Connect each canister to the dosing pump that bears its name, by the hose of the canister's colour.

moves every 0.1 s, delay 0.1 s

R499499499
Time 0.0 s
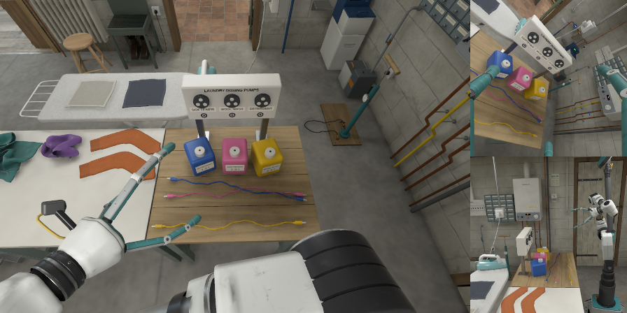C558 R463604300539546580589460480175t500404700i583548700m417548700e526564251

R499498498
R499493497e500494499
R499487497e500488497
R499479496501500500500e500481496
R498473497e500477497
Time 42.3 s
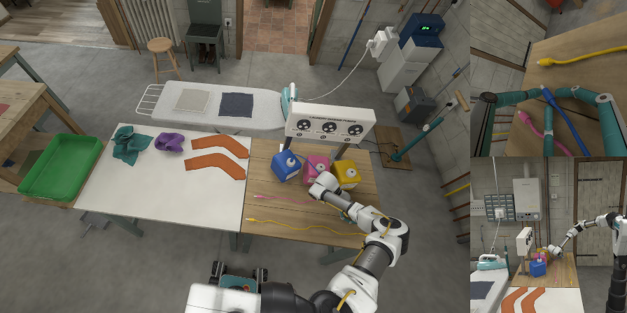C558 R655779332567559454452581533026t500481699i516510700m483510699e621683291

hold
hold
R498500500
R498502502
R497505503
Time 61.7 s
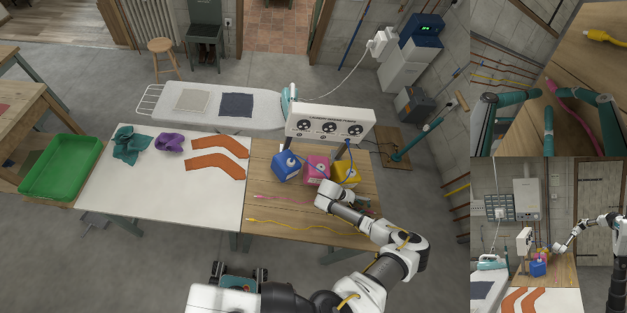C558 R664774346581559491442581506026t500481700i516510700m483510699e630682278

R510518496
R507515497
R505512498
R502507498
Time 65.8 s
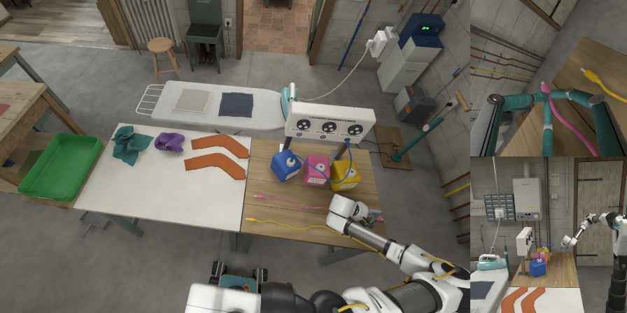C558 R660754327575566504434575507005t500493698i510504700m492503699e643665248

R482419497519506526500
R480419502520505527500
R476425511519503527500
R472433520518500526500
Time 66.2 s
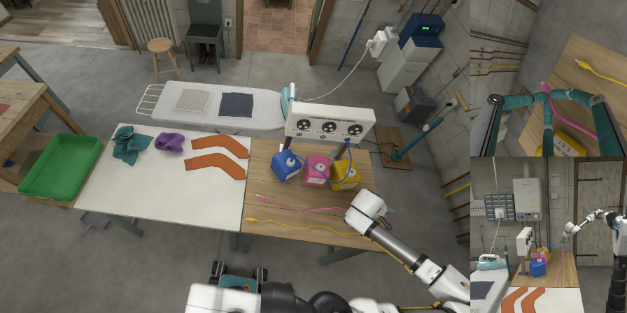C557 R654731327555582515417550525005t500493698i510504700m492503699e644655230

R467447534514498525500
R464460545511496525500
R461474556507496526500
R460484563504496526500
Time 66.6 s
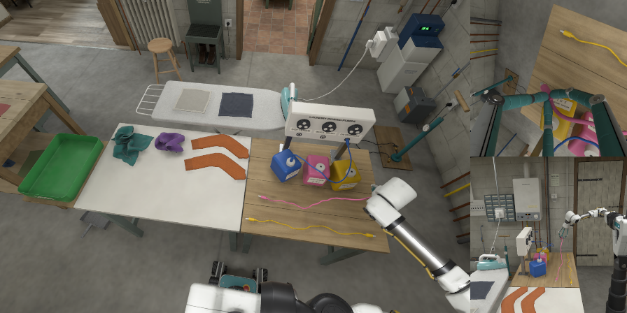C557 R643716339530591529407522529004t500493698i510504700m492503699e644653231

R460490566503497527500
R459494568502498528500
R460496568502500530500
R460500567501502530500
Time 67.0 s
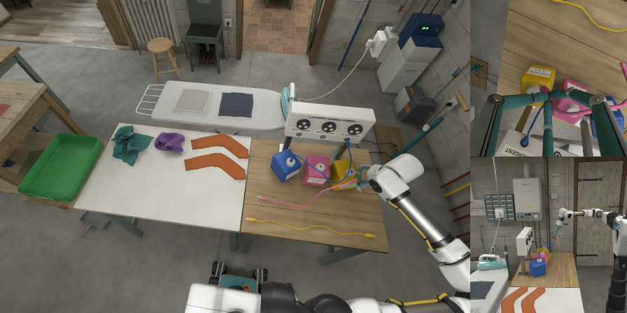C557 R629714360502595532404493526004t500493698i510504700m492503699e643654249

R461508564500504528500
R463517559498504524500i491497497m507497498
R468525550496504518500e484497552
R473530540495504513500
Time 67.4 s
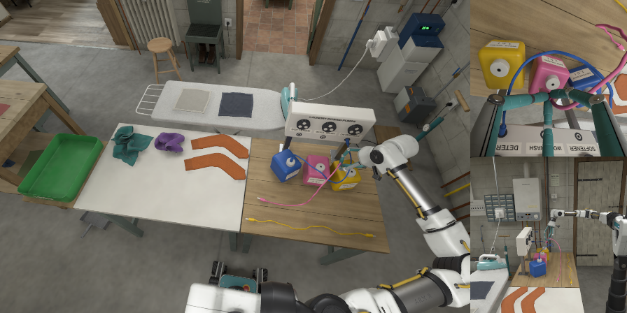C558 R615717380475591532411465529004t500493698i510503700m492503699e639656267

R481526528496503507500
R488521516497502504500
R493513507
hold
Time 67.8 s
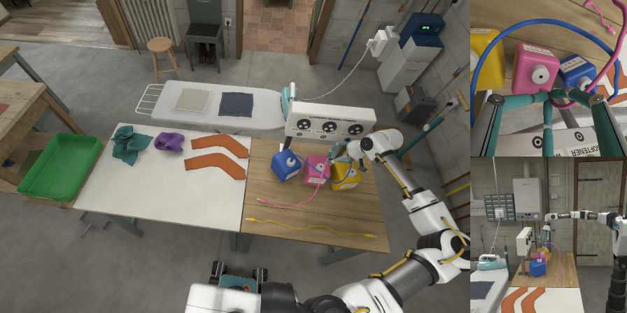C558 R609725388467590528415459534004t500493698i510503700m492503699e635655276

hold
hold
hold
hold
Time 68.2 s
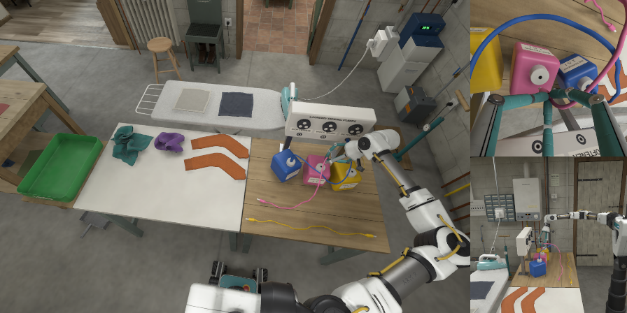C558 R609726389467590528416459534004t500493698i510503700m492503699e635655276

R499501500494500501500
R500503501489500503500
R500505502485500505500
R500507502483500505500
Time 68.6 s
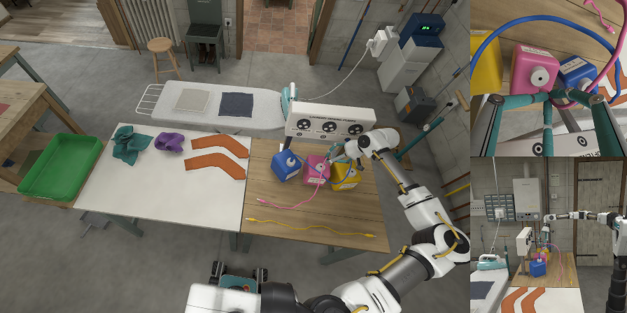C558 R609727389466591522416460537004t500493698i510503700m492503699e632656282

R500506502482500505500
R500504503483500505500
R499501503488500504500
hold
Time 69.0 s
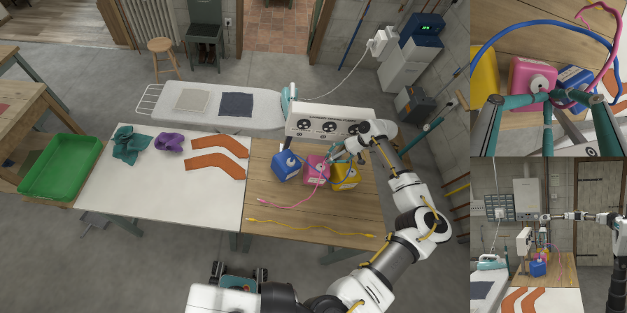C558 R610729389460592505419462544004t500493698i510503700m492503699e624656295

hold
hold
hold
hold
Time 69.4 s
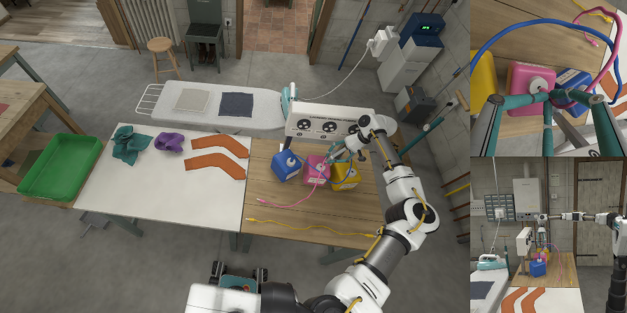C558 R610729389459591502419462545004t500493698i510503700m492503699e623656296

hold
R498500498
R498502498
R498503499
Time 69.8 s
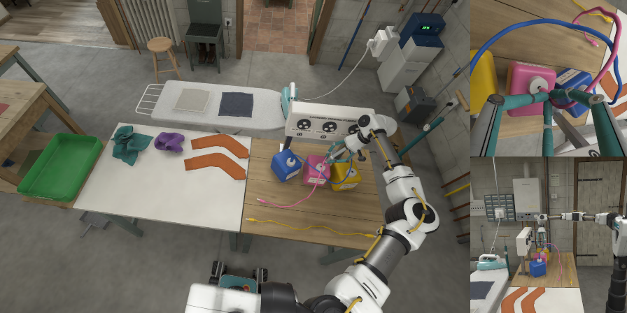C558 R610730389459591502419463545004t500493698i510503700m492503699e623656296

R497503500
R497503500
R497503500
R498504499
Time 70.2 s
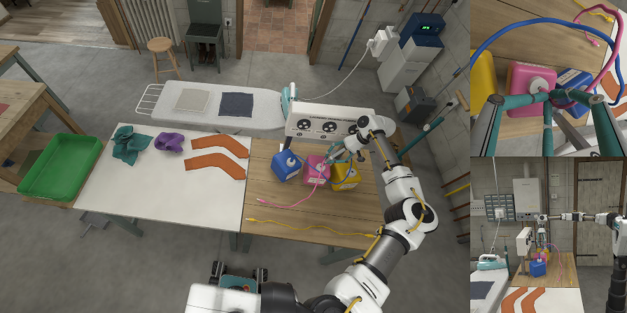C558 R609731389459591501419463545004t500493698i510503700m492503699e622657297

R498504499
R499504498
R500504498
R500504498
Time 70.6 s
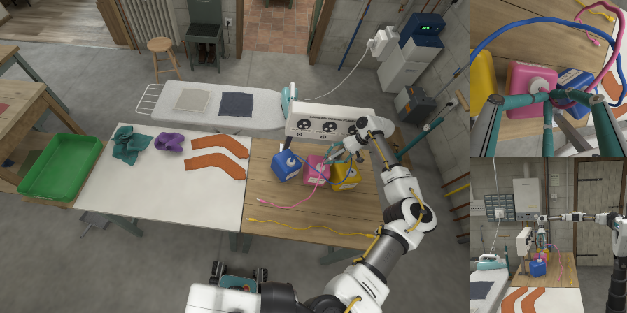C558 R609732389459591502419463545004t500493698i510503700m492503699e622658297

R500503498
hold
hold
R499502498499500499500
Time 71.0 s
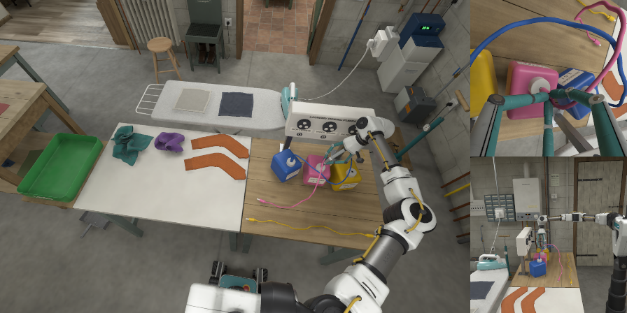C558 R610733390459591502419462545004t500494698i510503700m493503699e623658297

R497501498499500493500
R494500498499500486500e501492500
R492500498499500480500e502489498
R491500499499500479500e500489499
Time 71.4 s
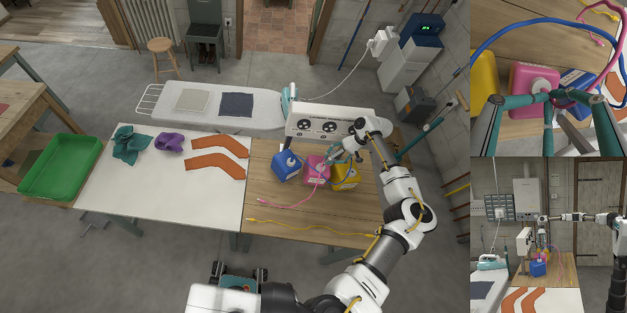C558 R609734389466594501416469546004t500494698i510503700m493503699e623656296

R493504498500500484500
R496507498500500490500
R499511498
R500513498m507497498
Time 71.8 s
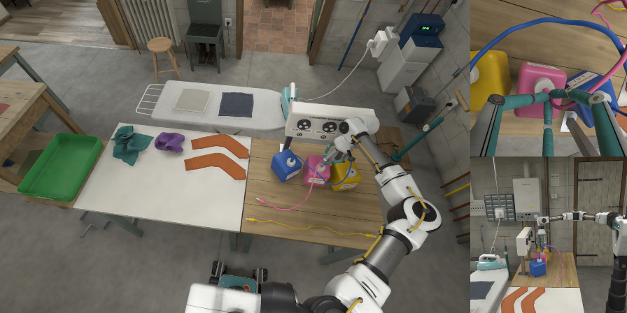C558 R609734390482598501413483546003t500494698i510502700m493503699e624654297

R500516497
R500517497
R500518497
R500519497
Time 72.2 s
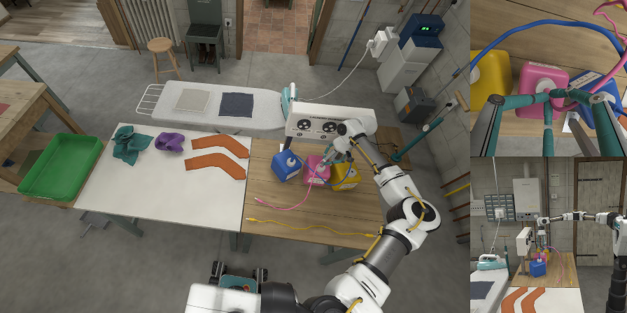C557 R610736390483598502412484545004t500494697i510502699m492504699e624656297

R500516497
hold
hold
hold
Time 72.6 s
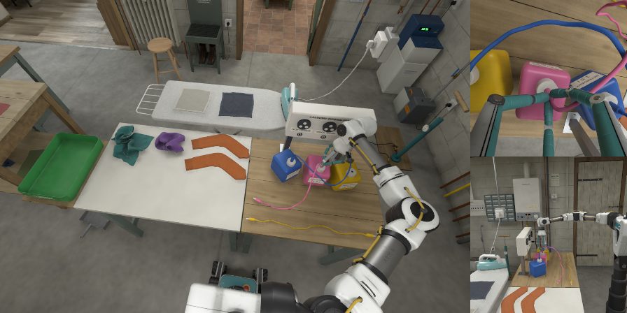C557 R611737391483598502412483545004t500495697i511503699m492504698e624656298

R498507498
R497500498
R496497498
R496495498
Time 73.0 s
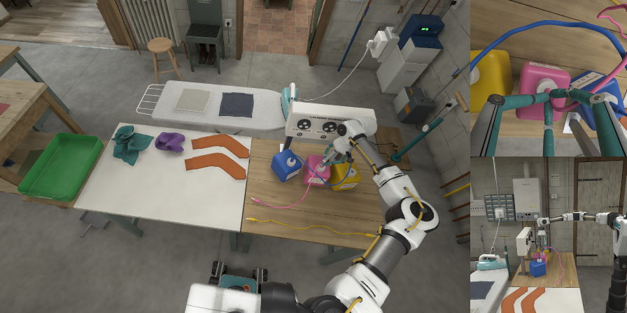C557 R610737390483598501412484546004t500494697i510503699m492504699e624656298

R497493498
R497492498
hold
hold
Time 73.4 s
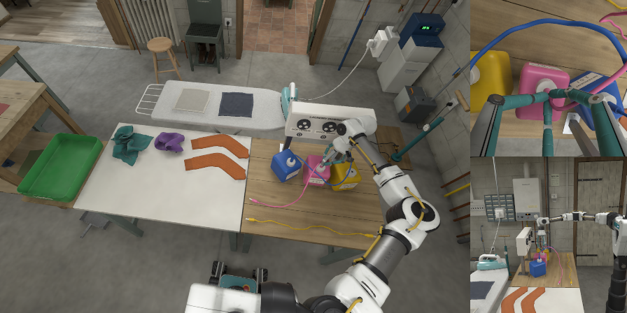C558 R609736389483598501412484546004t500493698i509502699m491503700e623655296

hold
hold
hold
Rt500501500i494500498m507499498
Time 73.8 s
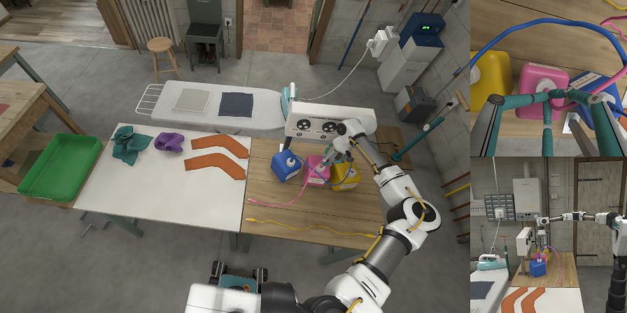C558 R608735389483599501412484546004t500493698i509501699m492502700e623655296

Rt500495501i500504499m500502499
Rt500490502i506507500m494506500
Rt500489501i508508500m492507500
Ri508507501m492506501
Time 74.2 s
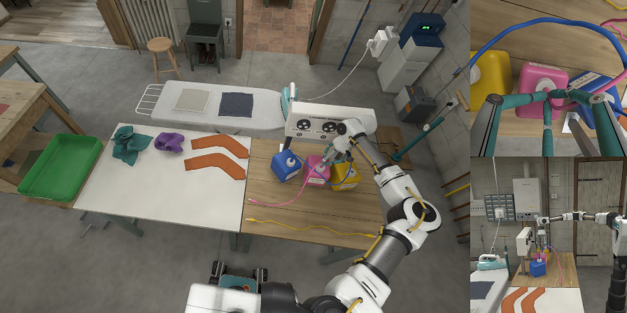C558 R608734389483598501412484546014t500485699i512506699m489506699e623655296

Rt500497500i506505501m496502500
hold
Ri502502500
R500498498
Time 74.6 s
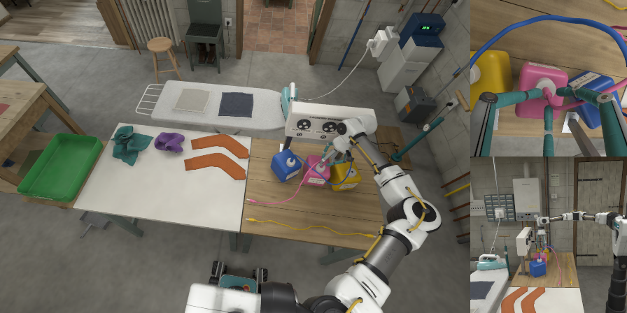C558 R609735389483598501412484546028t500481700i519511700m483509700e623655296

R501497497
R506494495i499500500
R511489491i499499500
R513482486500498500500i498498500
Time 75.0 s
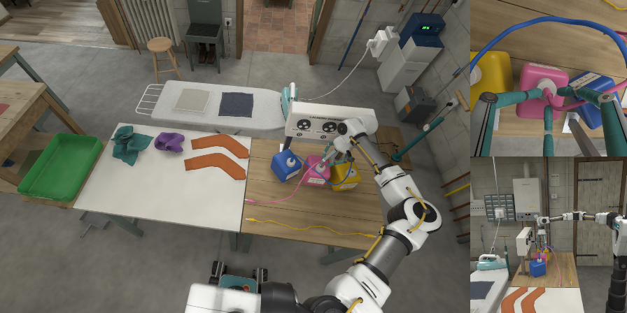C558 R610734389483599501412484546028t500481700i519512700m483509700e624654295

R511475479501495500500e514489480
R502468473503491499500e519486473
R491462466505487499500
R478460461506484498500
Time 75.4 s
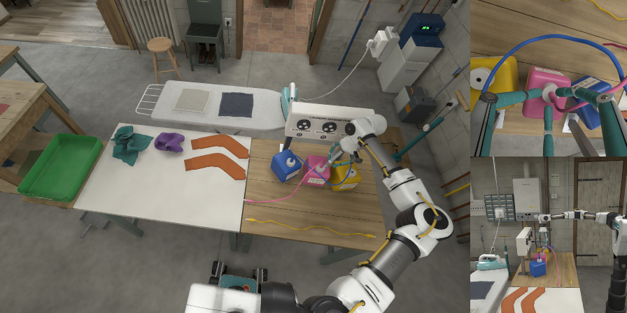C558 R613727382483599502410484540026t500481700i517510700m483509700e630651287

R468458458507481498500
R460460457507480498500
R454463457507479497500
R449470459506479497500
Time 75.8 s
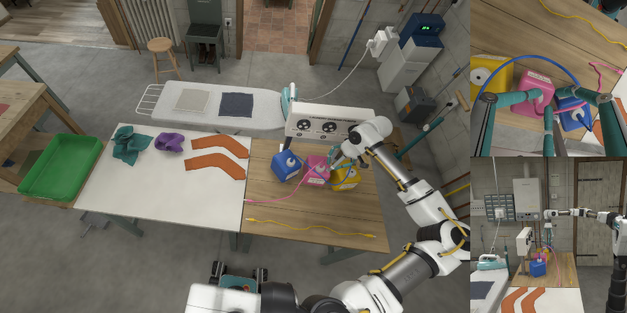C558 R603714371485599506403484520026t500481700i517510700m483509700e636648275

R445479461505478497500e507492482
R441490465502478497500
R438499469500478497500
R435509473498480498500
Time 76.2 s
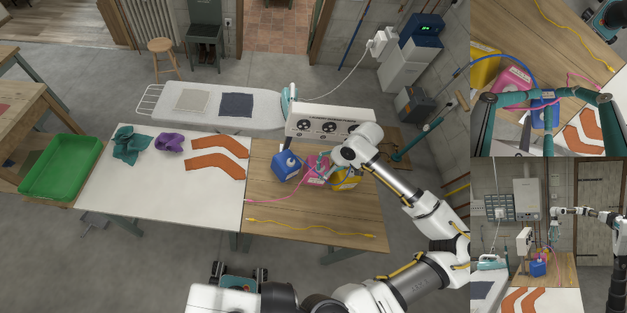C558 R587708360487599508401487496026t500481700i517510700m483509700e637646273

R434515476498484500500
R435519477499491505500
R436520477501500510500
R439522477502511516500e505515491
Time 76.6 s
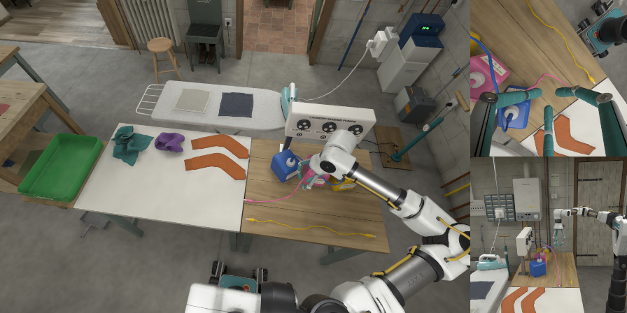C558 R567713352485599505403487481026t500481700i517510700m483509700e635648278

R442525478501521522500e508518481
R448529480498528525500e512522474
R454533483494532528500e512524471
R462539488490535528500
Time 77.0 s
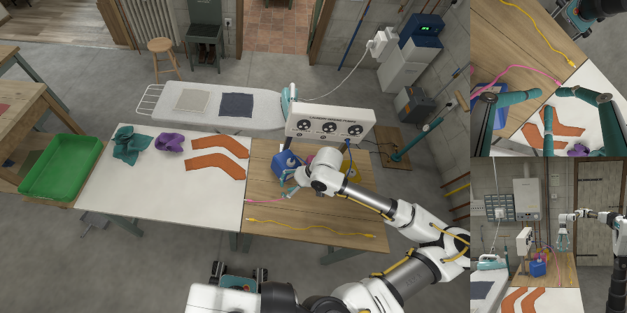C558 R546723346463592512408462506026t500481700i517510700m483509700e638654273

R470543492487536528500
R478548496484537526500
R485551499482538525500
R489553501481538525500
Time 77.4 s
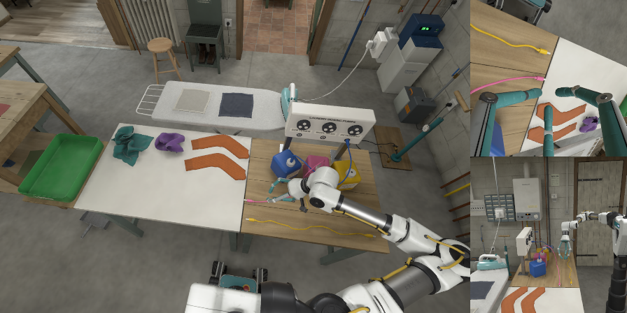C558 R537735345445582516428444542026t500481700i517510700m483509700e639663266

R493555503480538525500
R496556504479538524500
R499557507479537524500e498525492
R501553509481535522500
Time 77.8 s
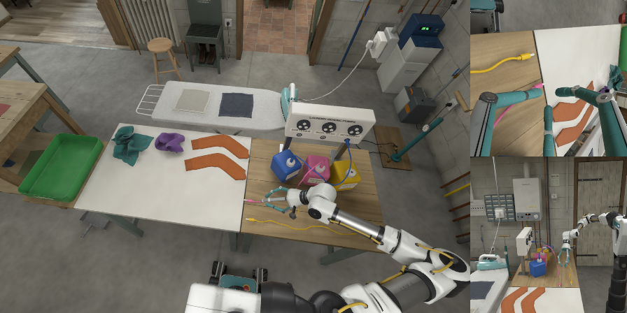C558 R534752347433570524469443576026t500481700i517510700m483509700e639672263

R503548510484531519500
R504537508488525515500
R503527506491518511500
R502516504495511507500
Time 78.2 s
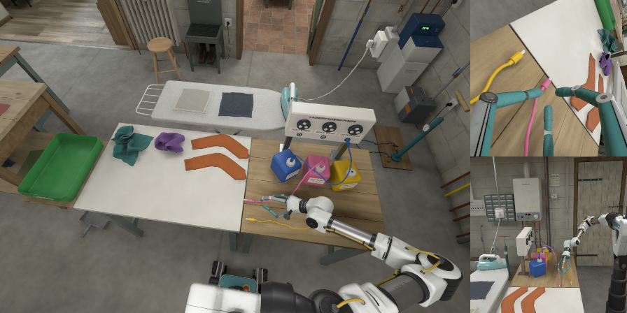C558 R536766351429560536509457590026t500481700i517510700m483509700e637678262

R500508502497506504500
hold
hold
hold
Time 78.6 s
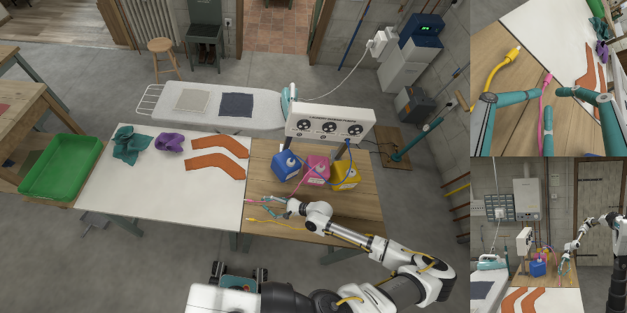C558 R536768352429559538515460590026t500481700i517510700m483509700e637680261

hold
hold
hold
R496499499
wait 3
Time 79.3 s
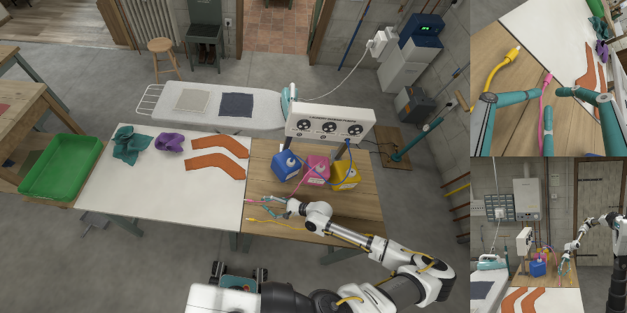C558 R536769352429559538515460590026t500481700i517510700m483509700e637680262

R496499499
R493501501
R487505504
R479510508500499499500
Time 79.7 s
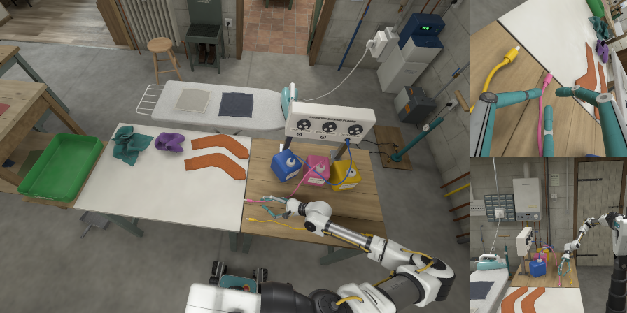C557 R535769352429559538515460590026t500481700i517510700m483509700e636681262

R472514512500498500500
R471517512
R473519510501498500500
R479520507
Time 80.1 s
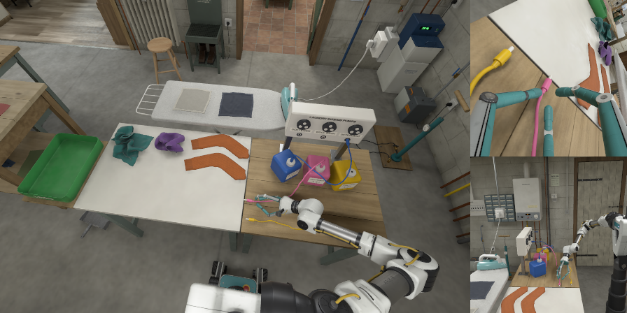C558 R526775356428559536513460591026t500481700i517510700m483509700e632688268

R484520504
R489517501
R492513500
R494508499
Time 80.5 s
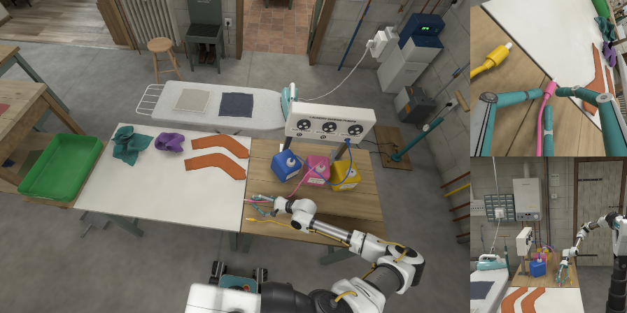C558 R523780358428558537513459590024t500483699i517510700m484510699e629693271

hold
Rt500495502
Rt500494502
Rt500493502
Rt500492503m497498501
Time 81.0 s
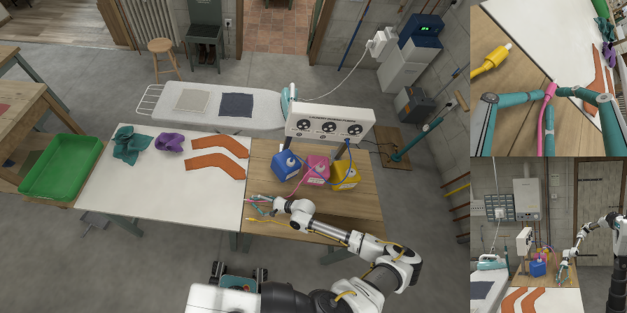C557 R523780358427558537513459590023t500485698i517510700m485511699e628693272

Rt500497502i497499500m499497501
Rt500501502i495497500m502497501
Rt500502501m503496500
Rt500502501i495497500m503496500
Rt500502501i495497500m503496500
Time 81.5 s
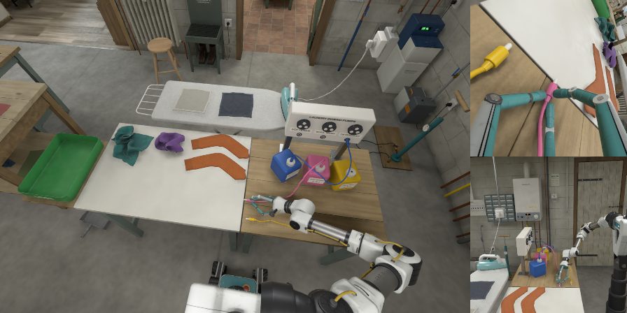C557 R522780358427558537513459590012t500490698i512507700m490508699e628693272

Rt500502501i495497500
Rt500498501i497498499m500497500
Rt500503499i491495496m506494497
Rt500504499i490494496m507494497
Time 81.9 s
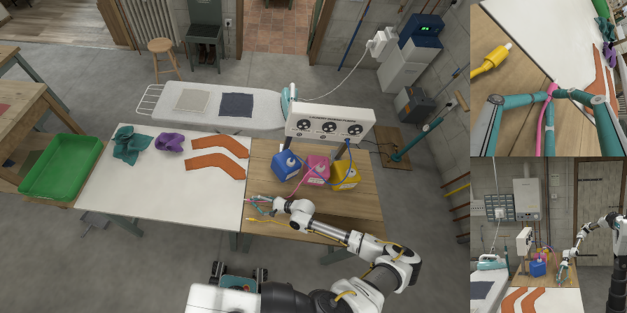C557 R522780358427558537513459590009t500491699i511507700m491507699e628694272

R500500498
R501495498
R502488498
R504479498
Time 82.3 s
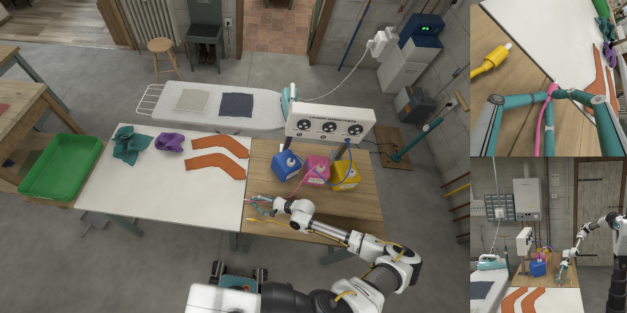C558 R523780357428558537513459590008t500491699i509506699m491506699e629693271

R504473497t500503499i494496498m505496498
R503471497
R502475498
R501481498
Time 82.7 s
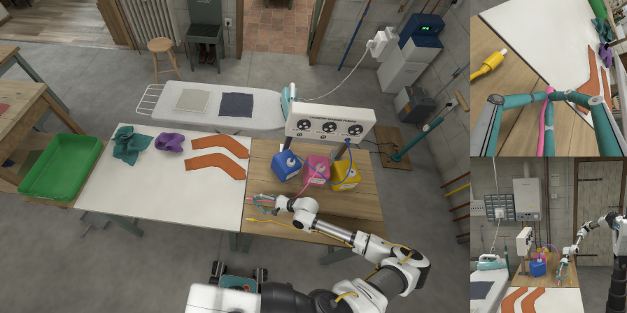C558 R525772357428559537513459590004t500491699i505503698m492506699e632689269

R500488498
hold
hold
R498498499
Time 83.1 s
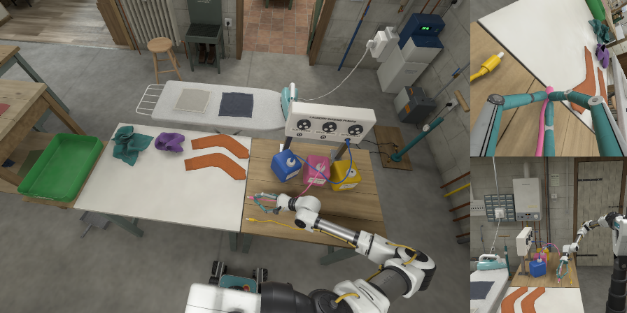C558 R525769357428559537513459590004t500491699i505503698m492506699e632687268

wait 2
R497496495
R497491490499500499500
R497481485499500497500
R497469482497500495500
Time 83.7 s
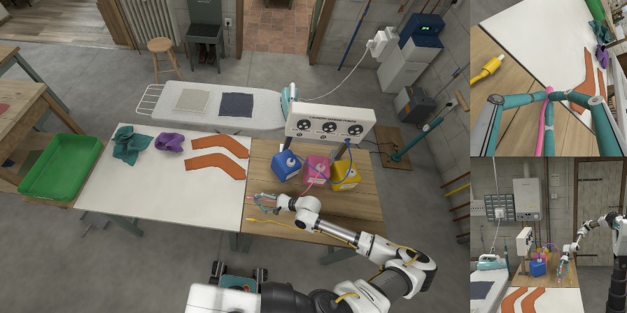C558 R525767355428560536512460591004t500491699i505503698m492506699e633687266

R498453484496500491500e511478492
R499439487494500488500e510469500
R500427494492500483500e507464513
R501420499490500481500t500504499i497498499m506495498e502459526
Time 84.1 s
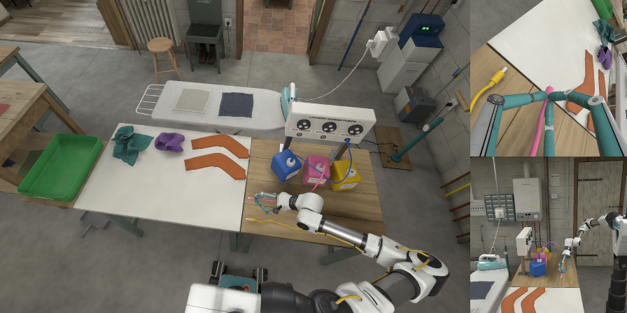C558 R525751351436569533508464593004t500491699i505503698m491506699e636680266

R503418503490500479500e497458535
R505418505490501479500t500505498i496498498e493454540
R510425507492502481500t500506498m507495497
R516434510494504484500
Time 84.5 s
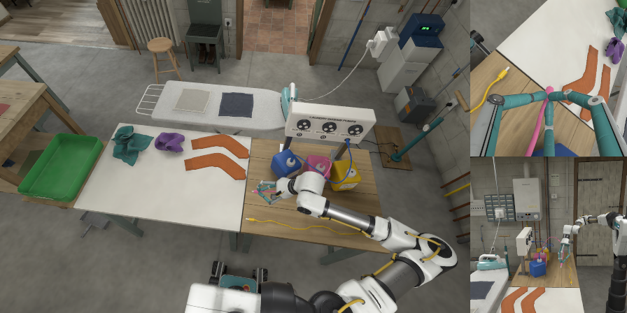C558 R528727352453584525502472596003t500491699i504503697m492506699e634667277

R524446515497506488500t500505499i498499500m506495498
R530456520500508492500t500504499i499499500m505496498
R536464525503509495500
R538469527505510497500
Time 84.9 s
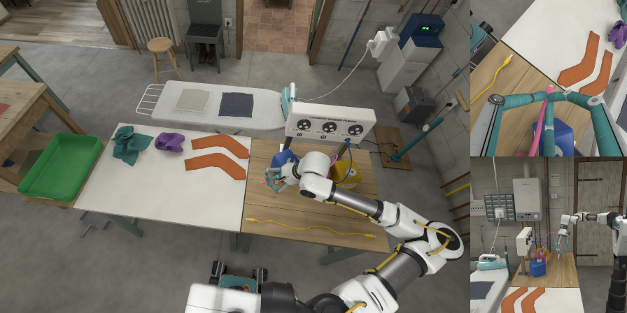C558 R538712358464589527507473596003t500491700i504503698m492506699e634658280

R539473527507512498500
R537476527509515499500
R535479526512518499500
R533483526515521500500
